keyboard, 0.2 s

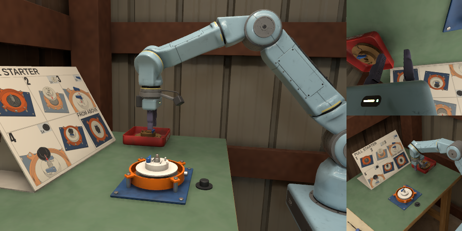R -66 183 812, 0 100 0, -14 0 -99, 42. Base. Camera 275, 0 18 98, 100 -3 0

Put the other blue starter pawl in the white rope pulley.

> a3 f1 w48
